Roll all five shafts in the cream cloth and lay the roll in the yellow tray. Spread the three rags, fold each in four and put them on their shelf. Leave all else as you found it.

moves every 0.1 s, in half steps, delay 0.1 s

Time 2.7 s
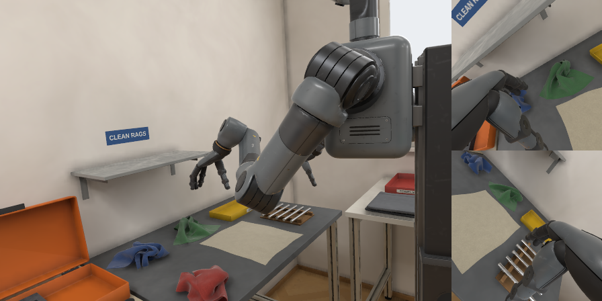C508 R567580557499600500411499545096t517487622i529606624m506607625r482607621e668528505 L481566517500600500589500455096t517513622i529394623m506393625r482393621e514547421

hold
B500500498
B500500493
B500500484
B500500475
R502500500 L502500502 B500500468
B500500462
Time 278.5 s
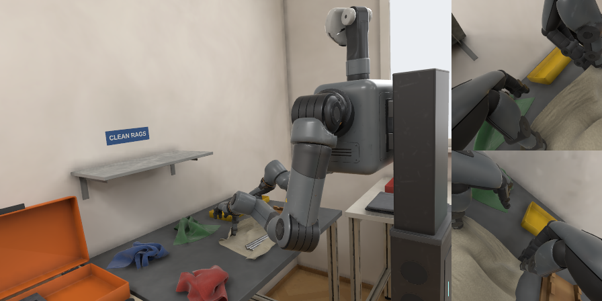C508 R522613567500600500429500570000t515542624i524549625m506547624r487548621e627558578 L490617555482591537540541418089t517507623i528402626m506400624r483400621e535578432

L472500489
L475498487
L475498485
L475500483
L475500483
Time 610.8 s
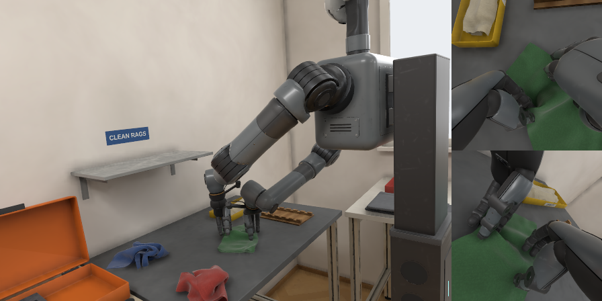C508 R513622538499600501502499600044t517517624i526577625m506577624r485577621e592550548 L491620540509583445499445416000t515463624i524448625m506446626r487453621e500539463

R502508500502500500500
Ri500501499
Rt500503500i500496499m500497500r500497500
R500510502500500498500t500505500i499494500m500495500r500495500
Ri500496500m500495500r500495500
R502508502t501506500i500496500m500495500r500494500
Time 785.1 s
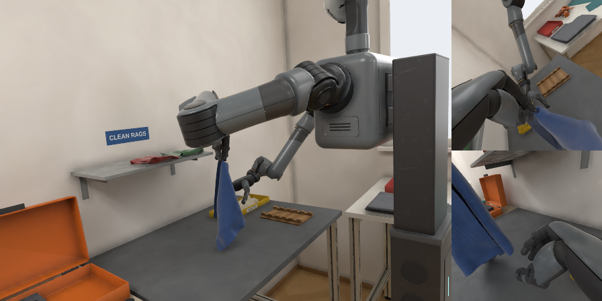C508 R505596561490566426401500513024t517526624i525567624m506567624r486568621e600509591 L491545534503599511435510424000t514460624i524450624m506449626r487452621e485508425

hold
hold
hold
hold
hold
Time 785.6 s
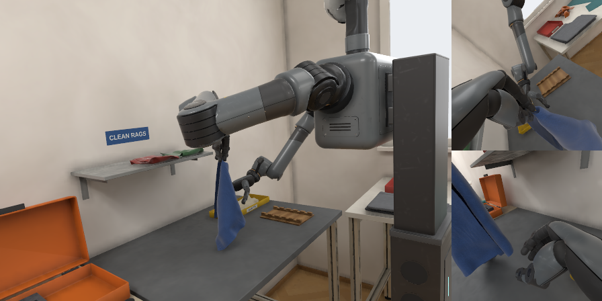C508 R505596561490566426401500513024t517526624i525567624m506567624r486568621e600509591 L491545534503599511435510424000t514460624i524450624m506449626r487452621e485508425

hold
hold
L502500498504504504500
L504500498508506506500
L504500498510508508500
L504500498512508510500
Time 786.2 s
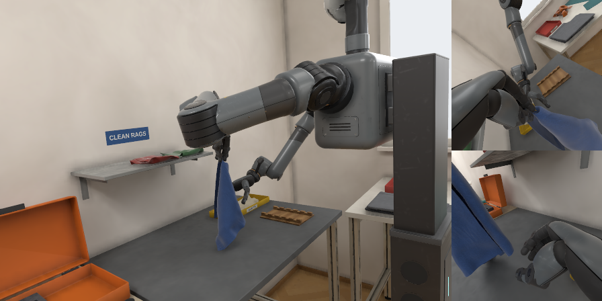C508 R505596561490566426401500513024t517526624i525567624m506567624r486568621e600509591 L492545534500599514433511427000t514460624i524450624m506449626r487452621e485509423

L504500496514508511500
L506500496514510511500
L504500498512510509500
L504500498512510509500
L504500498514508509500e505494484
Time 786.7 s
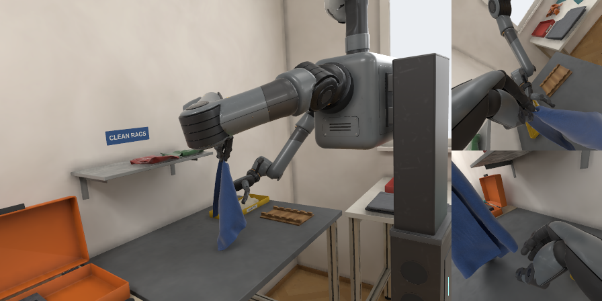C508 R505596561490566426401500513024t517526624i525567624m506567624r486568621e600509591 L492545533492596527425512435000t514460624i524450624m506449626r487452621e487509419

L504500498514508509500
L504500496514510509500
R500500500 L504500496514510509500
L504500498514508509500
L504502498514508507500
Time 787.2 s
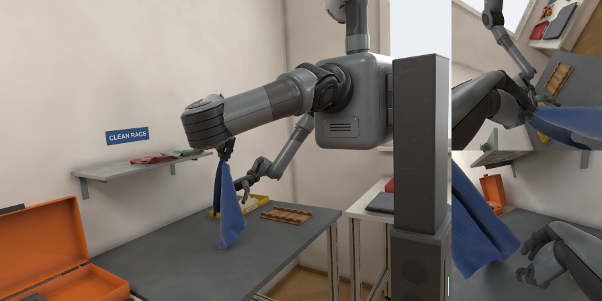C508 R505596561490566426401500513024t517526624i525567624m506567624r486568621e600509591 L493545533487591539419513443000t513460624i524450624m506449626r487452621e489509415

L504502498514508507500
L504502498514508507500
L504500498512508507500
L502500498510506504500
hold
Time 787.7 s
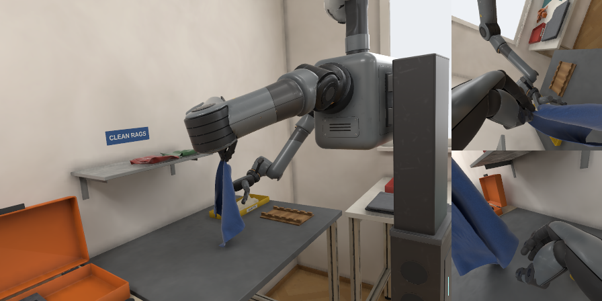C508 R505597561490566426401500513024t517526624i525567624m506567624r486568621e600509591 L494545533485585551414514450000t513460624i524450624m506449626r487452621e491511411

hold
hold
hold
hold
hold
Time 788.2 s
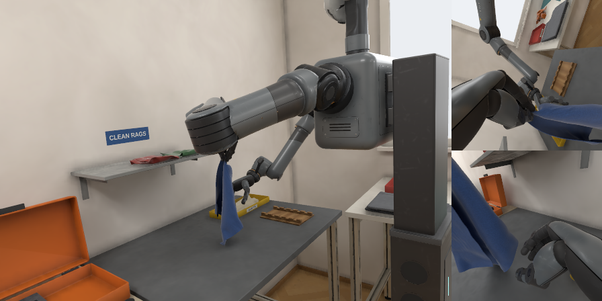C508 R505597561490566426401500513024t517526624i525567624m506567624r486568621e600509591 L494545533485584552414515451000t513460624i524450624m506449626r487452621e491511411

hold
hold
hold
hold
hold
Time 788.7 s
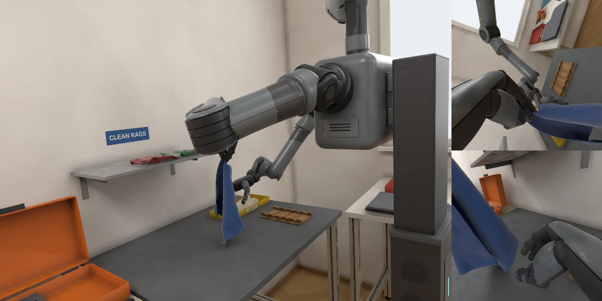C508 R505597561490566426401500513024t517526624i525567624m506567624r486568621e600509591 L494545533485584552414515451000t513460624i524450624m506449626r487452621e491511411

hold
hold
hold
hold
hold
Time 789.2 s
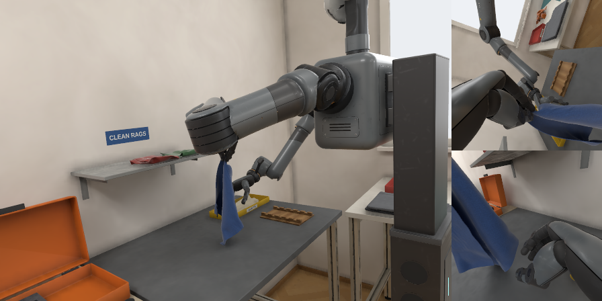C508 R505597561490566426401500513024t517526624i525567624m506567624r486568621e600509591 L494545533485584552414515451000t513460624i524450624m506449626r487452621e491511411

hold
R504502500 L506500500504500502500
R508504502500498500500 L510502502510500502500
R510504502 L512504505512500503500
R512502505500498500500 L514504505512500503500
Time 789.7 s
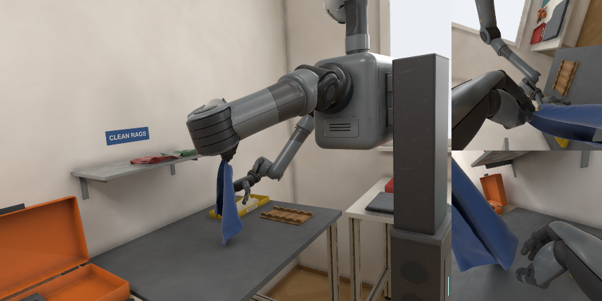C508 R506597561491566426401500512024t517526624i525567624m506567624r486568621e601509591 L496545534484580557414517452000t513460624i524449624m506449626r487452621e492512410

R514504505 L514504505512500501500
R512504505500498500500 L514504505512500501500
R512504505 L512506505512500503500
R512504505500498500500 L512506505512500503500
R512504505500496500500 L514504505512500503500
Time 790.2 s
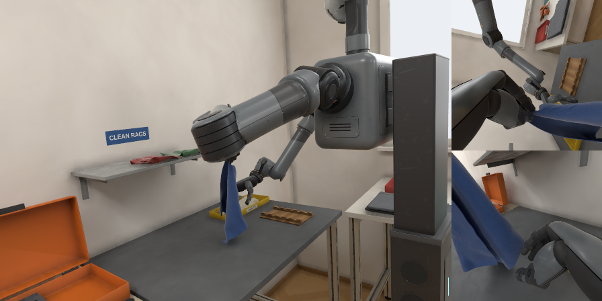C508 R509598562492566425401500510024t517526624i525567624m506567624r486568621e602509592 L499547536483574565414520454000t513460624i524450624m506449626r487452621e495515407

R512504505 L514504505512500503500
R512502505498498500500 L512506505512500503500
R512504503 L512506505512500501500
R510504502500498500500 L512504505512500501500
R508502502 L512504503510500502500
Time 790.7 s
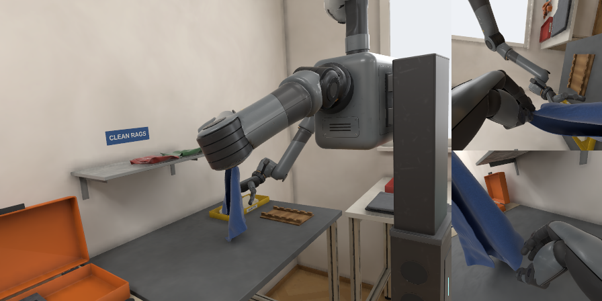C508 R512599563494566425400500508024t517526624i525567624m506567624r486568621e603509592 L502548537482566573413524456000t513460624i524449624m506449626r487452621e498519405

hold
L502500500502500500500
hold
hold
hold
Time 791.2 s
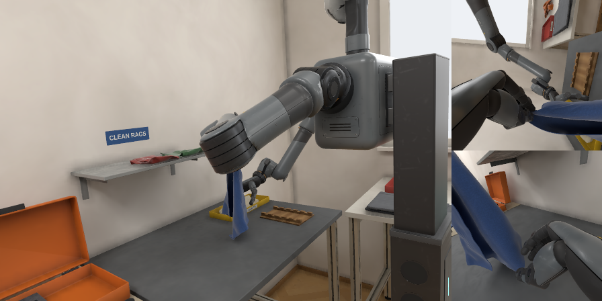C508 R513599564494566425400500508024t517526624i525567624m506567624r486568621e603509592 L503548537481564575413525457000t513460624i524449624m506449626r487452621e499520404

L500500500
hold
hold
hold
hold
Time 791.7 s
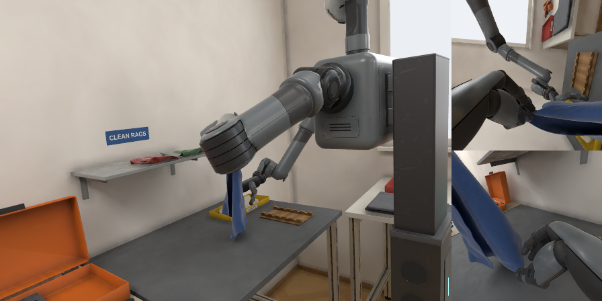C508 R513599564494566425400500508024t517526624i525567624m506567624r486568621e603509592 L503548537481564575413525457000t513460624i524449624m506449626r487452621e499520405

hold
hold
hold
hold
hold
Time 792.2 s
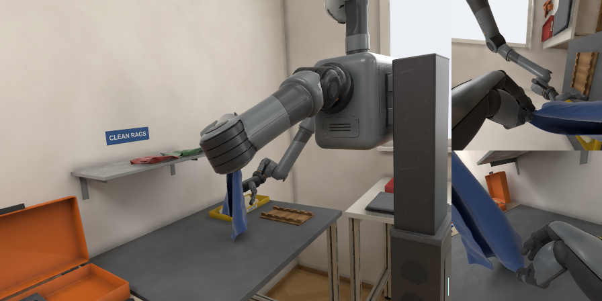C508 R513599564494566425400500508024t517526624i525567624m506567624r486568621e603509592 L503548537481564575413525457000t513460624i524449624m506449626r487452621e499520405

hold
hold
hold
hold
hold
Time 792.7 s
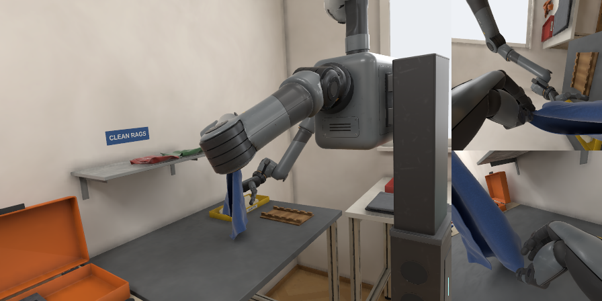C508 R513599564494566425400500508024t517526624i525567624m506567624r486568621e603509592 L503548537481564575413525457000t513460624i524449624m506449626r487452621e499520405

hold
hold
hold
hold
hold
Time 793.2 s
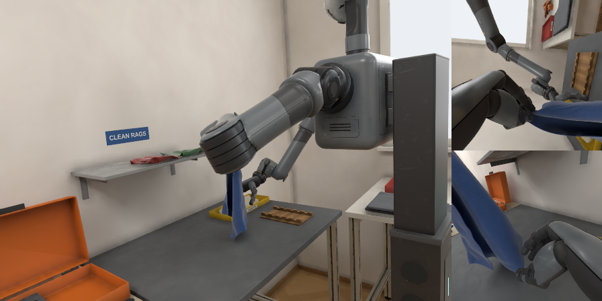C508 R513599564494566425400500508024t517526624i525567624m506567624r486568621e603509592 L503548537481564575413525457000t513460624i524449624m506449626r487452621e499520405

hold
hold
hold
hold
hold
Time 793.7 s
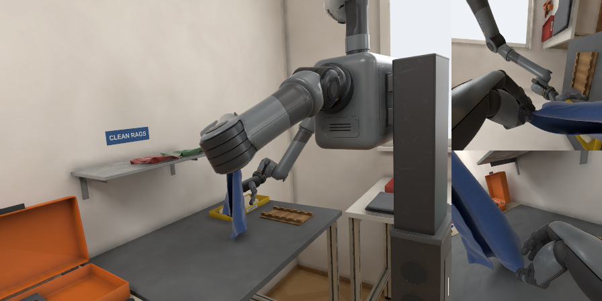C508 R513599564494566425400500508024t517526624i525567624m506567624r486568621e603509592 L503548537481564575413525457000t513460624i524449624m506449626r487452621e499520405

hold
hold
hold
hold
hold
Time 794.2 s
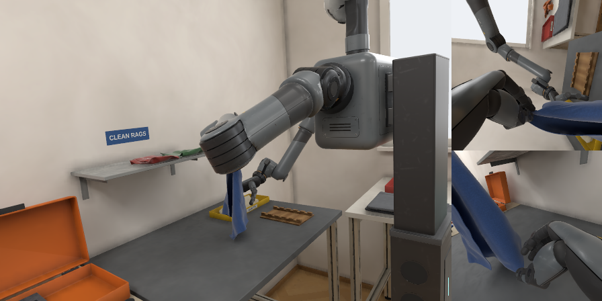C508 R513599564494566425400500508024t517526624i525567624m506567624r486568621e603509592 L503548537481564575413525457000t513460624i524449624m506449626r487452621e499520405

hold
hold
R500502498
R504504494500506500500
R510506490500512500500
R514506489500516500500
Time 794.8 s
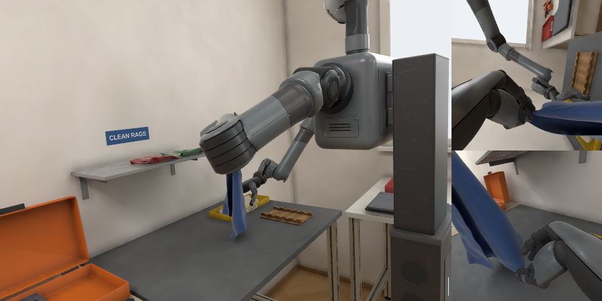C508 R513600563491566425401500512024t517526624i525567624m506567624r486568621e606510593 L503548537481564575413525457000t513460624i524449624m506449626r487452621e499520405

R515506485500516500500
R515508483500516500500
R515508485500516500500
R515508485500518500500
R513508485500518498500
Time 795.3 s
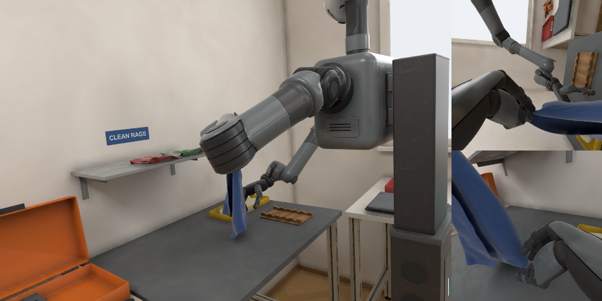C508 R517602558479566428404500527024t517526624i525567624m506567624r486568621e620517593 L503548537481564575413525457000t513460624i524449624m506449626r487452621e499520405

R515510483500516498500
R515508483500516500500
R515508481500516500500
R515508483500516500500
R511508476500516500500
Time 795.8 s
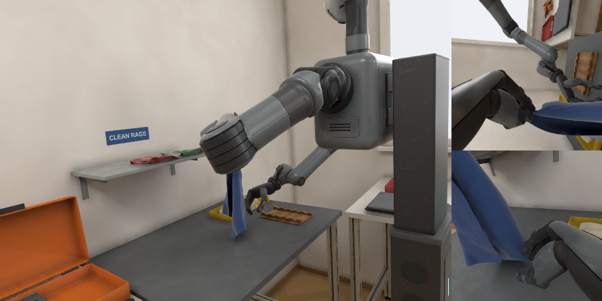C508 R520604554469566432409501542024t517526624i525567624m506567624r486568621e636531586 L503548537481564575413525457000t513460624i524449624m506449626r487452621e499520405

R507510474500516500500
R495508470500512500500
R484506463500506500500
R476502457
R474502457
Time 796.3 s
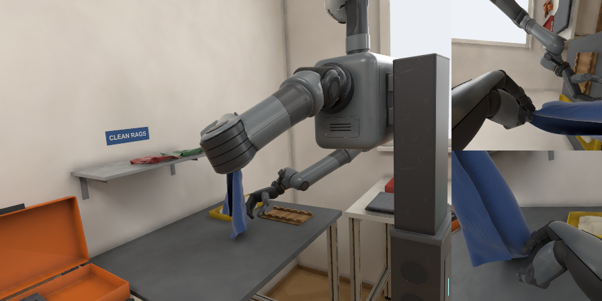C508 R517605544463566435413501550024t517526624i525567624m506567624r486568621e641545573 L503548537481564575413525457000t513460624i524449624m506449626r487452621e499520405

R474504457
R474504459
R478502461
R483502469
R491500484
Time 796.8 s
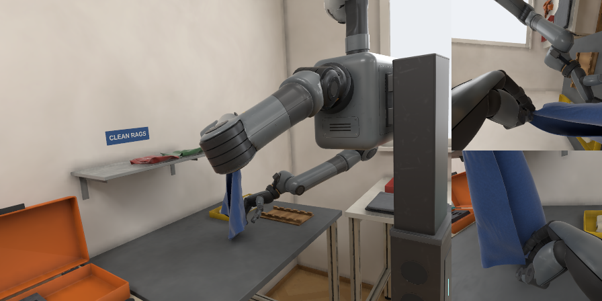C508 R511606535463566435413501550024t517526624i525567624m506567624r486568621e636552566 L503548537481564575413525457000t513460624i524449624m506449626r487452621e499520405

R496500494
hold
hold
hold
hold
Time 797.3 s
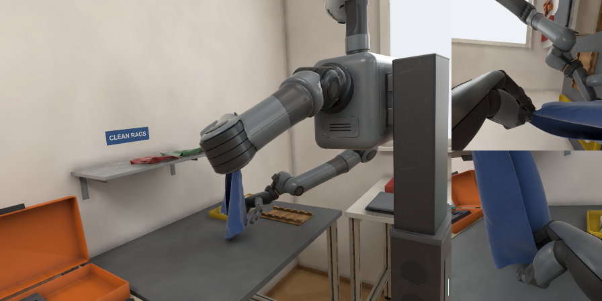C508 R511606534463566435413501550024t517526624i525567624m506567624r486568621e636552565 L503548537481564574413525457000t513460624i524449624m506449626r487452621e499520405

hold
hold
hold
hold
hold
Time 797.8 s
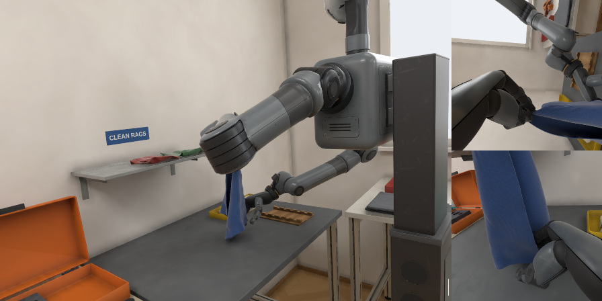C508 R511606534463566435413500550024t517526624i525567624m506567624r486568621e636552565 L503548537481564575413525457000t513460624i524449624m506449626r487452621e499520405

hold
hold
hold
hold
hold
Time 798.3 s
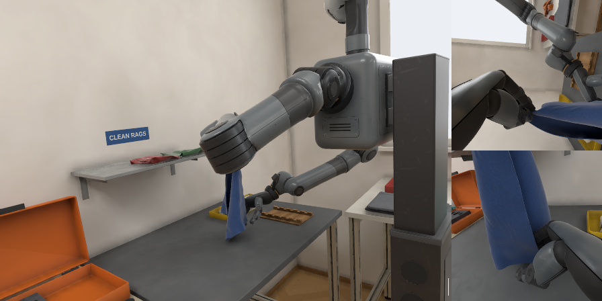C508 R511606534463566435413500550024t517526624i525567624m506567624r486568621e636552565 L503548537481564575413525457000t513460624i524449624m506449626r487452621e499520405

hold
hold
R500500502t500502500m500499500r500498500
R500500504t500505500i500496500m500495500r500494500
R500500504t500505500
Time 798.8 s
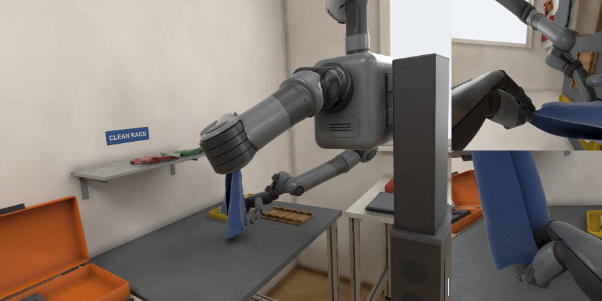C508 R511606535463566435413500550021t517528624i525566624m506565624r486566621e636552565 L503548537481564575413525457000t513460624i524449624m506449626r487452621e499520405

R500500504t500505500i500496500m500495500r501494500
R500500504t500505500i500496500m500495500r501494500
Rt500504500i500496500m500495500r501494500
R500500502t500505500i500496500m500495500r501494500
Rt500505500i500496500m500495500r501494500
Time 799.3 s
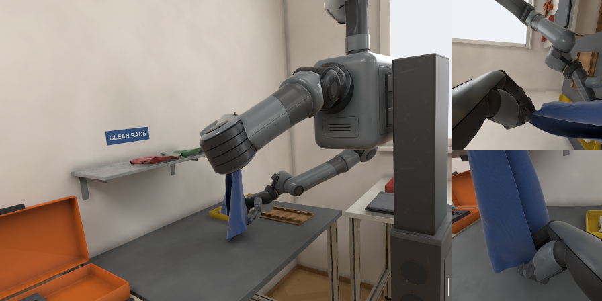C508 R511606536463566435413501550006t517536624i525560624m506557625r487556621e636552566 L503548537481564575413525457000t513460624i524449624m506449626r487452621e499520405

Rt500505500i500496500m500495500r501494499
Rt500505500i500496500m500495500r501494499
Rt500505500i500495500m500495500
Rt500507500i500495500m500494500r500497500
Rt500506499i499493499
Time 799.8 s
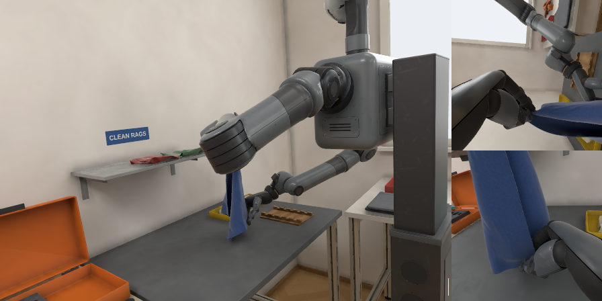C508 R511606536463566435413501550000t516539625i524556626m506552626r487548621e636552566 L503548537481564575413525457000t513460624i524449624m506449626r487452621e499520405

Rt501503498i499492498
Rt501513497i499494498m500494497
Rt503526491i499489495m500492495
Rt505537485i499483492m500489494
Rt506538482i498480491m500487493
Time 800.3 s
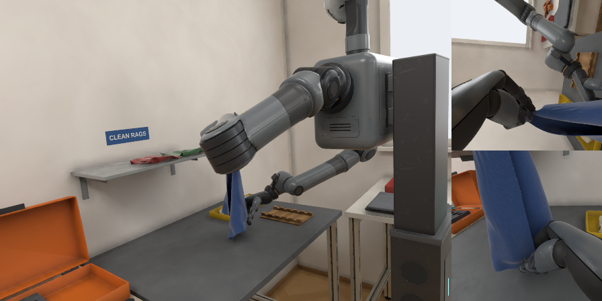C508 R511606536463566435413500550000t515541625i524554625m506552627r487547621e636552566 L503548537481564575413525457000t513460624i524449624m506449626r487452621e499520405

hold
R500500500
hold
hold
hold
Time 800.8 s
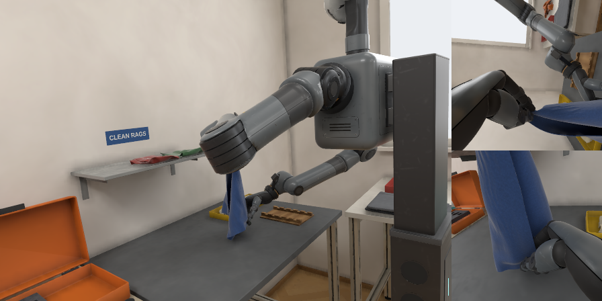C508 R511606536463566435413501550000t514542625i524553625m506552627r487547621e636552566 L503548537481564575413525457000t513460624i524449624m506449626r487452621e499520405

hold
hold
hold
hold
hold
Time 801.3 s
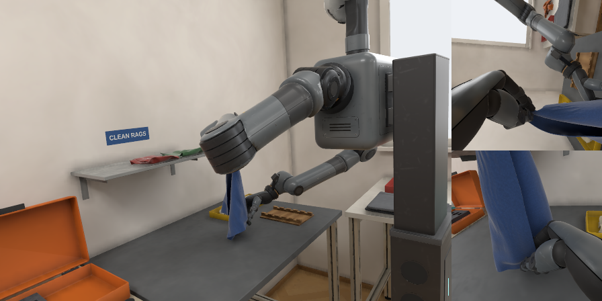C508 R511606536463566435413501550000t514542625i524553625m506552627r487547621e636552566 L503548537481564575413525457000t513460624i524449624m506449626r487452621e499520405

hold
R502498504502500500500 L496500500498494498500
R502496508504502500500 L492500498494488498500
R503492514506502498500 L490500498492484496500
R503490516506502498500 L488498497490478494500
R505488522508502498500 L486500497488476493500
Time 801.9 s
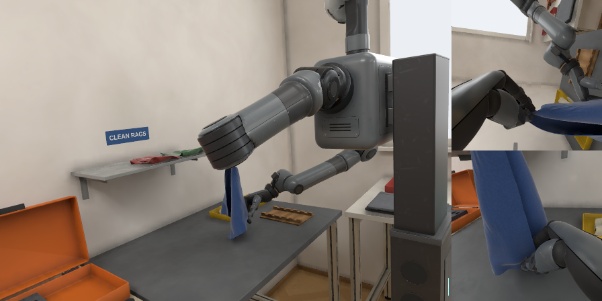C508 R511604539463569439414499551000t514542625i524553625m506552627r487547621e637551567 L500548537473570567422525443000t514459624i524449624m506449626r487452621e498517404

R505486524510502498500 L484500497490476494500
R505482526512502499500 L484500495490476492500
R505480528512502499500 L482500495490474490500
R503478528512502497500 L482500495492474490500
R503476526512504497500 L482500497492476490500
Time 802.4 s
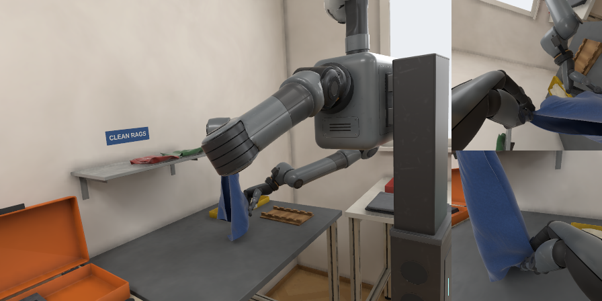C508 R512599547463577448415495553000t514542624i524553625m506552627r487547621e639549569 L495549535466578553439525425000t514459624i524449625m506449626r487452621e501522404

R501474526512504497500 L482500497492476490500
R501474526512502497500e501484516 L482502497492474490500
R499472524512502499500e499484518 L482502497492474490500
R499472522512504499500 L482500497494476490500
R497470522512504497500 L482500497494476490500
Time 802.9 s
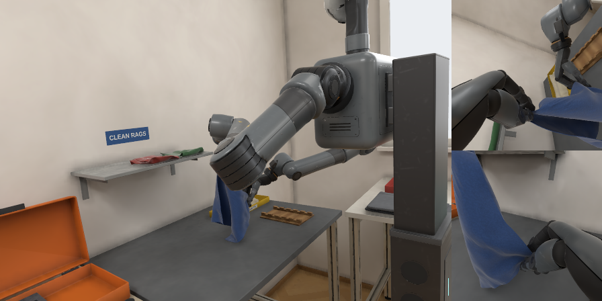C508 R513593553463582457417491554000t514542624i524553625m506552627r487547621e640546573 L490549534464584541459525412000t514459624i524449625m506449626r487452621e504530407

R495468520512504497500 L482500495495476488500
R495470520512504497500 L482500495497476488500
R495470520512504497500 L482502497497476488500
R493466518512504497500 L482502497497476488500
R493466518512504497500 L482500497497476488500
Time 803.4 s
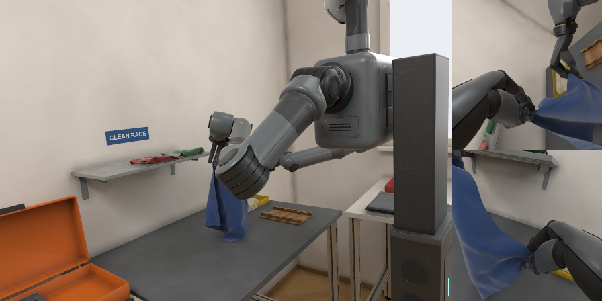C508 R511584559465588468418488556000t514542624i524553625m506552627r487547621e638543576 L486550533466589529483525405000t515459624i524448625m506449626r487452621e506535410

R493468516512504497500 L480500495499474488500
R491468514512504497500 L480500495501474488500
R491466512512504497500 L482502495501476488500
R489464514512504497500e481484515 L482502495501476486500
R489466514510504496500 L480500495501476486500
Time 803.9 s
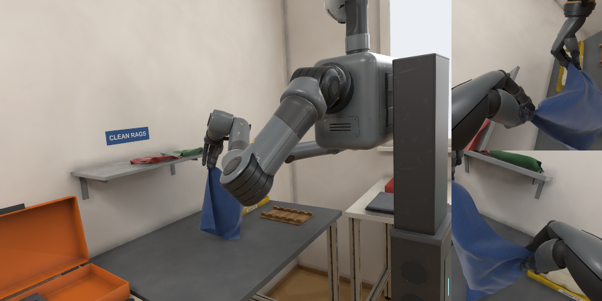C508 R509574564467592481420483558000t514542624i524553625m506552627r487547621e634540579 L480550531472594521512525404000t515459624i524448625m506449626r487452621e508540413

R490466512510504496500 L480500497501476488500
R490466510510504496500 L480500497503476488500
R488464509510504496500 L480500495503474488500
R488464509510504496500 L482502493505474488500
R488466507510504496500 L482502495505476488500
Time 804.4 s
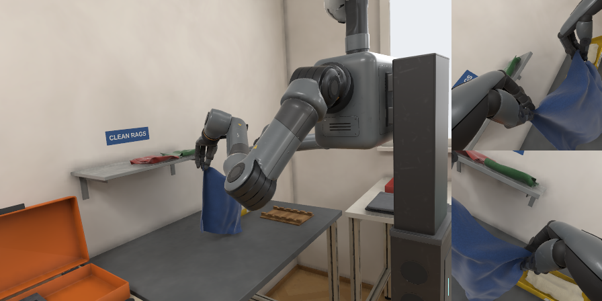C508 R506565567469595491422480559000t514543624i524553625m506552627r487547621e627537582 L475551530479596518537525411000t515458623i524447625m506449626r487452621e510544417

R488466505510504498500 L480502495505476488500
R486466505510504498500 L480500495506476490500
R486466505510504496500e470484511 L480500493506476490500
R486466505510504496500 L480502493506476490500
R488470503508504496500 L482502493507474488500
